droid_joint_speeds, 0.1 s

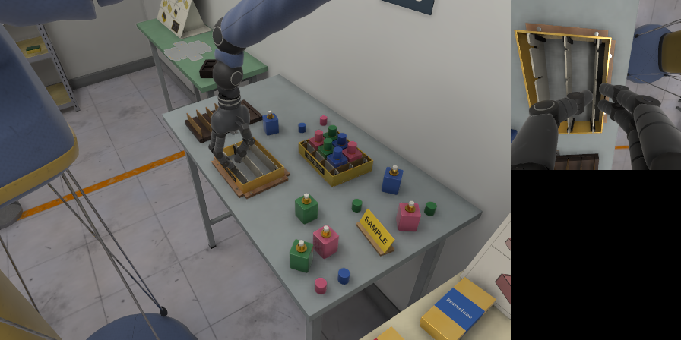R joints 87 24 -124 113 -57 -11 12, 557 -64 66, -8 2 -100, -96 27 8, 9, tips 0 -16 177, 15 15 178, -15 15 178. Torso joints 888. Base. Camera 39 -762 748, 50 58 -65, 71 -70 -8

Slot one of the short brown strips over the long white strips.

[0.11, 0.02, 0.07, 0.09, -0.09, 0.09, 0.07, 0.94, 0.000, 0.000, 0.000, 0.000, 0.000, 0.000, 0.000, 0.000, 0.000, 0.000, 0.000, 0.000, 0.00]
